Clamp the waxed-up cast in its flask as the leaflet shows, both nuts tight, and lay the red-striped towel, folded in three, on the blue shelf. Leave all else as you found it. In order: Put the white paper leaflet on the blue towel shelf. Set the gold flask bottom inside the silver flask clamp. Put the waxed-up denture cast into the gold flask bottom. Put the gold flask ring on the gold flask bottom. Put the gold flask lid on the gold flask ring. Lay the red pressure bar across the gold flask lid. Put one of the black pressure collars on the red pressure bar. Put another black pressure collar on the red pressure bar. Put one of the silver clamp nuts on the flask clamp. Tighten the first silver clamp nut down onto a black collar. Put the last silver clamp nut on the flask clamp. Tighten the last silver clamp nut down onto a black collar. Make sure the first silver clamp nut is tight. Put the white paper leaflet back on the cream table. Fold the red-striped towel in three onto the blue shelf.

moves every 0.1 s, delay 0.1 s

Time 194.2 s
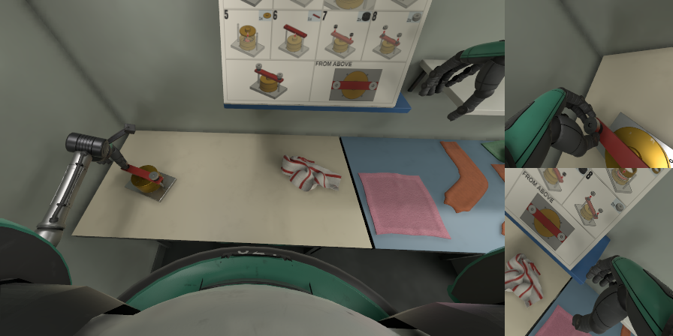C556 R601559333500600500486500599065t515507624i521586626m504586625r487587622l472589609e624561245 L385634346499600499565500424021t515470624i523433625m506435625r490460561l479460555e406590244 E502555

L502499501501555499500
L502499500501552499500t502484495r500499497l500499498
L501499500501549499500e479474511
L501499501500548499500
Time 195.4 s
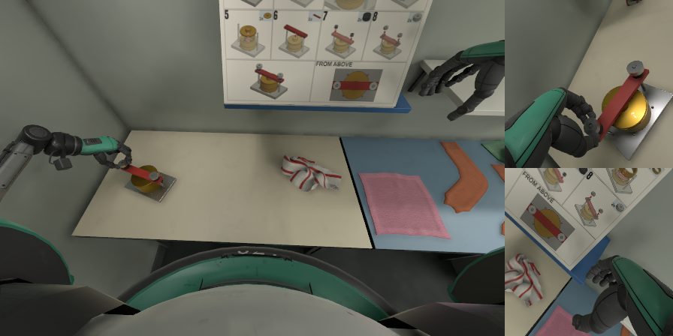C556 R601559333500600500486500599065t515507624i521586626m504586625r487587622l472589609e624561245 L384634346500600500431500428021t515472624i523435625m505436625r490458556l478458551e389572252 E502555

L502499500500474500500t501500500i500499500m500499500
L503499500500458500500t501501500i500498500m500499500e500507467
L503499499500451500500t501501500i500497500m500498500e512521468
L502499499501449500500t502501500i500497500m500497500e520527476
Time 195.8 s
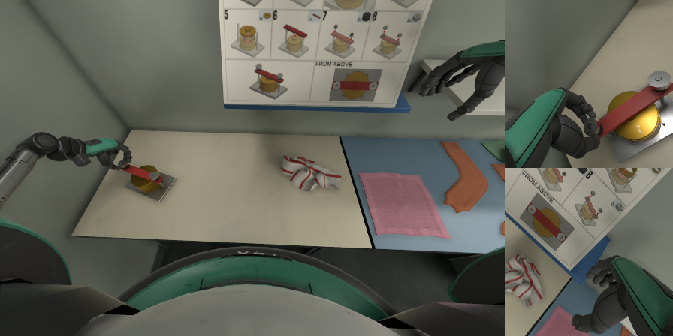C556 R601559333500600500486500599065t515507624i521586626m504586625r487587622l472589609e624561245 L385634346500600499467499405026t514475625i524434625m505435625r490458556l478458551e388572245 E502555

L500499500501448500500
L499499501501446500500
L498500500501445501500
L499499500500444501500
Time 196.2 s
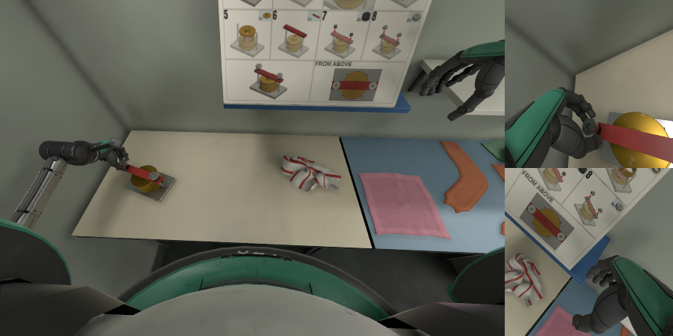C556 R601559333500600500486500599065t515507624i521586626m504586625r487587622l472589609e624561245 L385634346501600499540499409029t515475624i523431625m505432625r490458556l478458551e398584239 E502555

L499498500500444501500t500501500m500499500r500501504l500501504
L500498500500444501500
L500499500500444501500
L500499500500444501500m501500500r500500503l500500503
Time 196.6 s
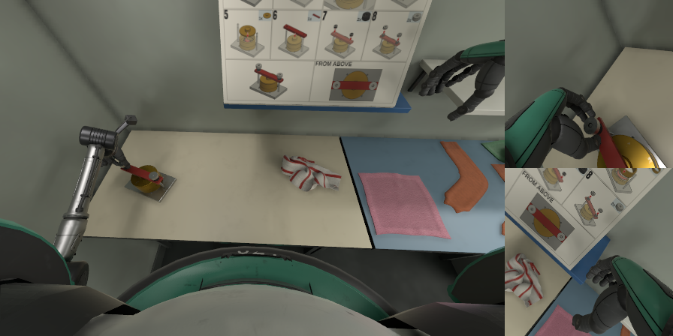C556 R601559333500600500486500599065t515507624i521586626m504586625r487587622l472589609e623561245 L385634346501600500593499465030t515476624i523431625m505431625r490459559l478459554e414594250 E502555

L499499500500445501500m501500500r500500503l500500502
L499499499500445501500r500500503
L500499499499460502500l501500502
L501499499499482502500r500500502
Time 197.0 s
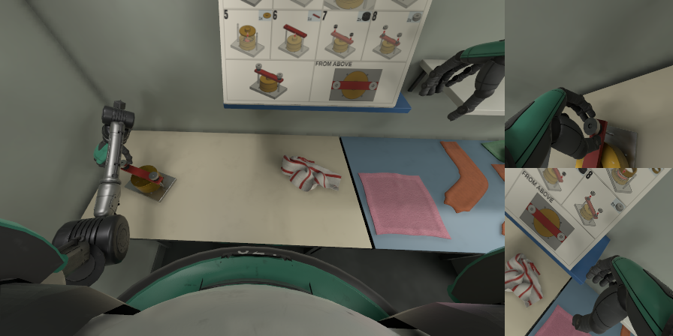C556 R601559333500600500486500599065t515507624i521586626m504586625r487587622l472589609e624561245 L385634346501600501592499539030t515476624i523431625m506431625r490459563l478460556e427592270 E502555

L500499499500495501500r500500502
Ll500500501
Lt500499500m500501500r500501502l501501502
L500500500500503500500t500495500i500504500m500505500
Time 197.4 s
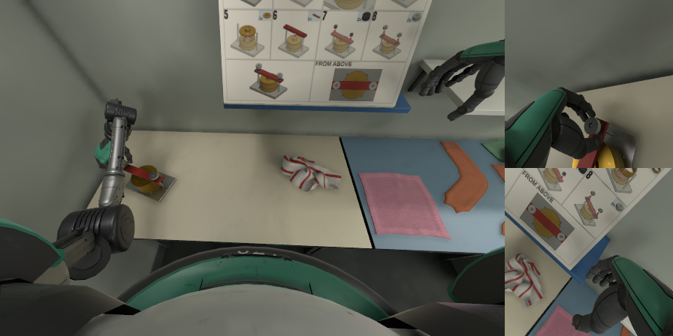C556 R601559333500600500486500599065t515507624i521586626m504586625r487587622l472589609e624561245 L385634346500600500588500547030t515476624i523431625m506431625r490459565l478460558e429590275 E502555

L500500500500507500500
L499500500500522500500t500495500i500504500m500505500
L499499500500540500500t500497499i500500499m500501500e481512461
L500499499500550500500t500491497i500502499m500503498r500500498l500500499
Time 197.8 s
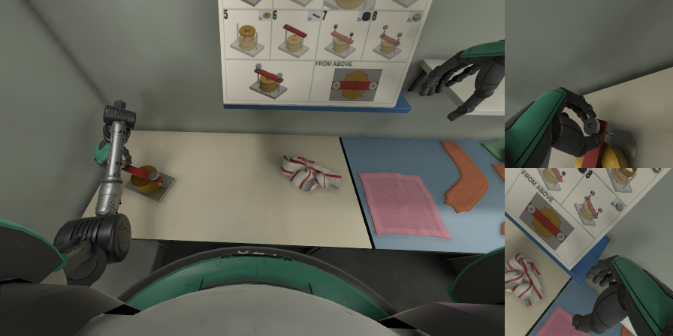C556 R601559333500600500486500599065t515507624i521586626m504586625r487587622l472589609e623561245 L385634346500600500597500526024t515473625i524434625m506435626r490460566l479461560e427592271 E502555

L500499499500554500500t501484495i499506498m500506497r500500497l500500497
L500499500500554500500t501483495i499508498m500507497
L500499501501554500500t500485496i499509498r500500497l501500497e464490456
L501498501501554500500r500500497l501499498
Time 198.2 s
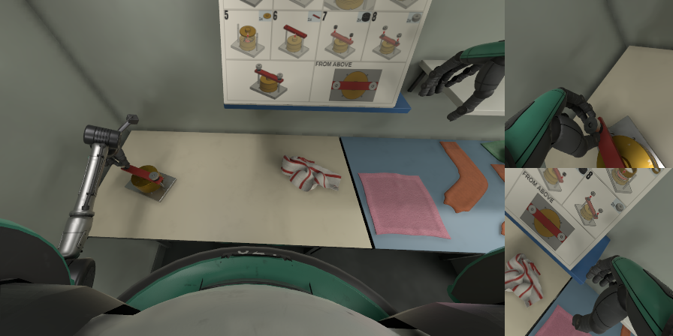C556 R601559333500600500486500599065t515507624i521586626m504586625r487587622l472589609e624561245 L385634346500600499587500451022t516470624i524433625m506435625r490460563l479461557e416595251 E502555

L501498501501554500500l501499498
L501499501501554499500t502488497i499507499r500500497l500500498
L502499500500554499500t503486496i499508498m499508497l500500498
L502498500500553499500t503485496r500499497l500500498
